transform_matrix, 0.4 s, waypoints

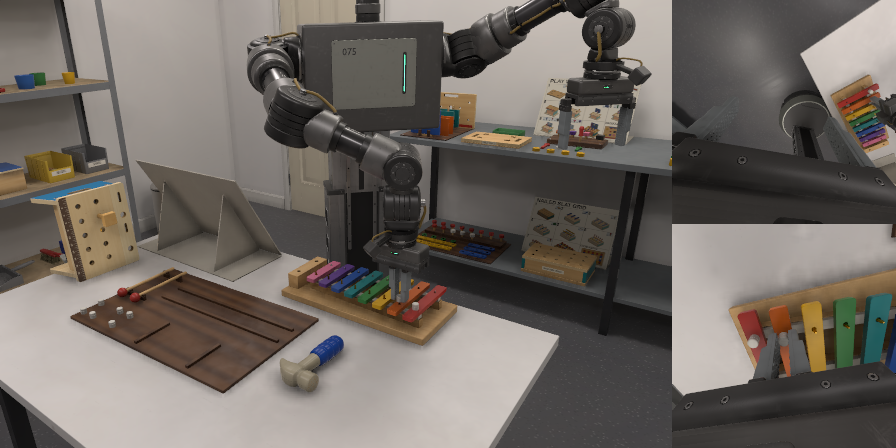R 507 -22 81, 0 0 -100, -69 -72 0, 13. L 537 354 401, 0 0 -100, 0 -100 0, 110. Base. Camera 1507 -284 643, -93 12 -36, 14 99 -3
right matrix: 0.724 -0.690 0.002 0.507 -0.690 -0.724 -0.002 -0.022 0.003 0.000 -1.000 0.081; gripper: 0.013
left matrix: 1.000 0.000 -0.001 0.537 0.000 -1.000 0.000 0.354 -0.001 0.000 -1.000 0.401; gripper: 0.110
base: 0.000 0.000 0.000

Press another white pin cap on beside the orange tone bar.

right matrix: 0.723 -0.690 0.002 0.507 -0.690 -0.723 -0.002 -0.022 0.003 0.000 -1.000 0.071; gripper: 0.000
left matrix: 1.000 0.000 0.000 0.537 0.000 -1.000 0.000 0.354 0.000 0.000 -1.000 0.401
